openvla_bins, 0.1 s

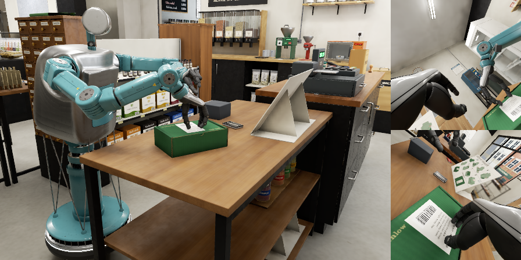R -3 -20 1169, 2 95 30, 90 -14 41, 32, tips 15 23 125, 21 70 126, 4 70 126. L 9 -178 1309, 35 78 -52, -26 61 75, 14, tips 15 -26 124, 15 -68 125, 7 -43 74. Base. Camera 425, 0 -95 -30

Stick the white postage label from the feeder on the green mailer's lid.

128 130 129 128 128 128 84 128 128 128 128 128 128 128 128 128 139 125 136 128 128 128 37 128 128 128 128 128 128 128 128 128 128 128 128
